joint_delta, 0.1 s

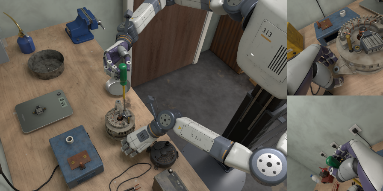R joints 40 72 -52 106 5 19 155, 562 -220 362, 9 100 -3, 99 -9 6, 19, tips 16 33 123, 20 68 126, 4 66 124, -13 65 123, -28 64 109. L joints 61 7 -91 78 26 -58 91, 579 -115 52, 0 -28 -96, -100 1 0, 44, tips 15 -17 124, 21 -76 125, 4 -76 125, -12 -76 122, -28 -79 109. Torso joints 846. Base. Camera 833 280 914, -38 -52 -77, -85 53 6

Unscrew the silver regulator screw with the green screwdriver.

R616460403385410684598485t499525489i500485496m500490496r501496499 L500500500500501501499499t500500500m500499500r500500500l500500500 B500500500
